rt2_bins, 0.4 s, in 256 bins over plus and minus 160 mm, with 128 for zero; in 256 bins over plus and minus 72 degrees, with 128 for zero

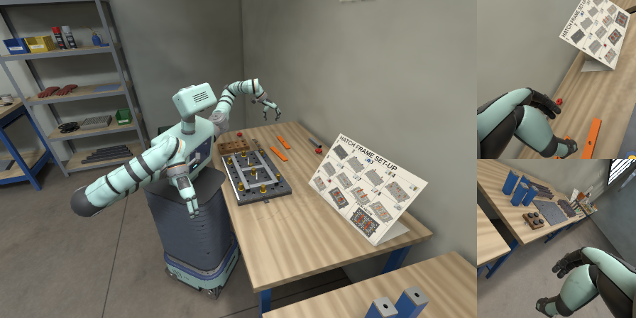R 363 -378 240, 0 -1 -100, 76 -65 1, 45, tips 13 10 104, 18 68 105, 3 68 105. L 362 381 239, 0 -1 -100, -94 -34 0, 45, tips 13 -10 104, 17 -67 105, 3 -69 105. Base. Camera 750 -777 762, -39 74 -54, 90 44 -5

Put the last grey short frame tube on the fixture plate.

0 128 128 128 128 128 128 112 128 128 128 128 128 128 128 128 128 156 171 100 128 128 135 153 128 124 128 128 131 128 128 130 128 128 128 128
